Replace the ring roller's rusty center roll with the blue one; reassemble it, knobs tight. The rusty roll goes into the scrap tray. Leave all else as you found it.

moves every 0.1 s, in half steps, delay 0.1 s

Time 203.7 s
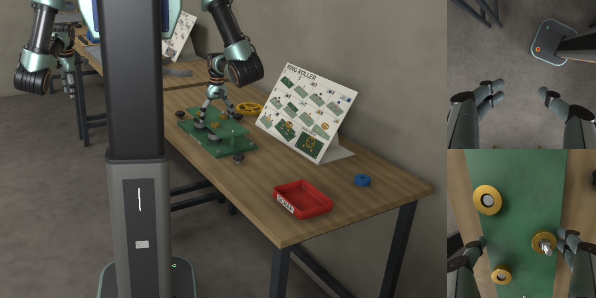C527 R501689691500600499588500548114t500434646i512565647m488565647e524615617 L357665690500600500544500410055t500537645i512465647m488464647e352626613

R497452499
R499458498
R499462498
R499462498
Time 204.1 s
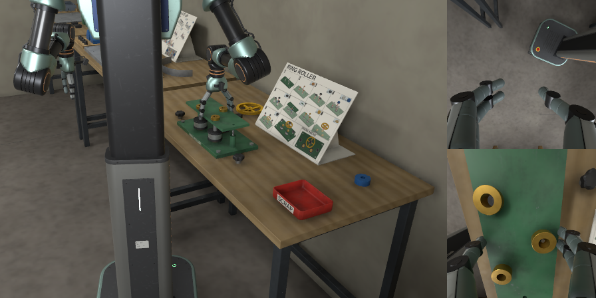C527 R501681691500600500588500548114t500434646i512565647m488565647e530613618 L357665690500600500544500410055t500537645i512465647m488464647e352626613

R497462499
R497460502500498500500
R495454507500496500500
R490456519500492500500
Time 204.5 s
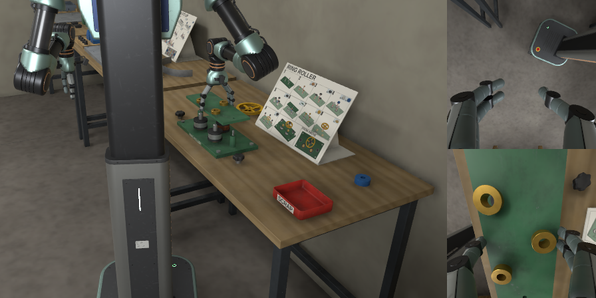C527 R501674692500600500588500548114t500434646i512565647m488565647e536610621 L357665690500600500544500410055t500537645i512465647m488464647e352626613

R483470542500484500500
R476486560500476500500
R471492567500474500500
R471496570500474500500
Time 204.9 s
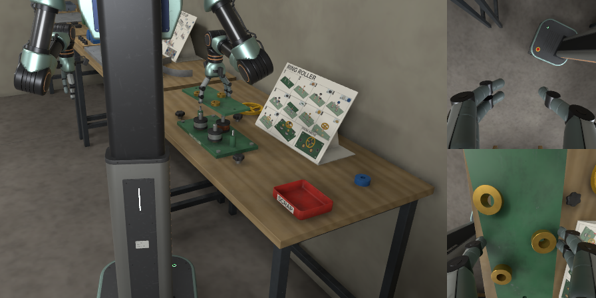C527 R499670700500600500581500558114t500434646i512564647m488565647e530617628 L357665690500600500544500410055t500537645i512465647m488464647e352626613

R471498567500474500500
R471498567500472500500
R473498566502472499500
R473496566502474499500
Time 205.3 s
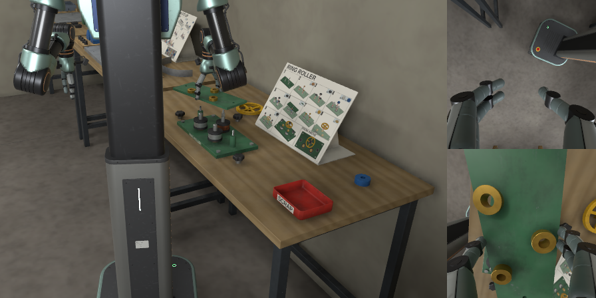C527 R492671718500600499565501576114t500434646i512564647m488565647e507630644 L357665690500600500544500410055t500537645i512465647m488464647e352626613

R475496565500474500500
R475496565500474500500
R474496568503474501500
R476496567503474501500
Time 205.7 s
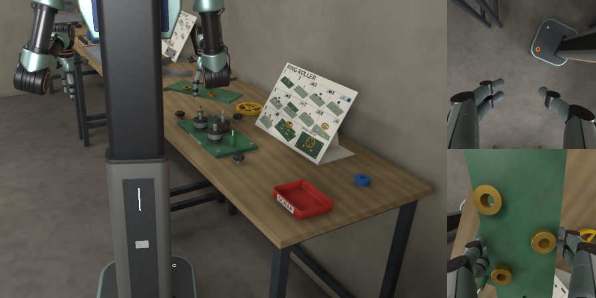C527 R486673733500600499549501587114t500434646i512564647m488565647e496632658 L357665690500600500544500410055t500537645i512465647m488464647e352626613

R476496567502472499500
R475496565500472500500
R473496566501474502500
R475496565503474501500
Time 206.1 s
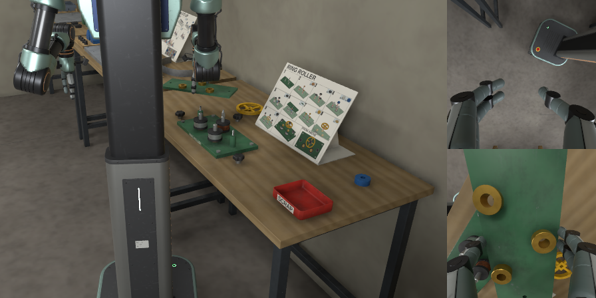C527 R481674747500600499531501595114t500434646i512564647m488565647e491630669 L357665690500600500544500410055t500537645i512465647m488464647e352626613

R475498565502474499500
R477504561502476499500
R480516553501478502500
R482530540501482502500
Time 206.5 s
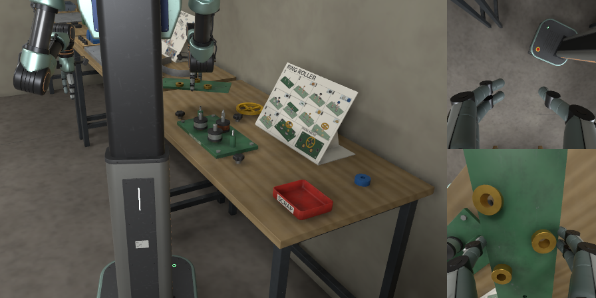C527 R476677762500600499512501599114t500434646i512564647m488565647e485626683 L357665690500600500544500410055t500537645i512465647m488464647e352626612

R489538525502490499500
R495544512502494499500
R499544503
R500542500
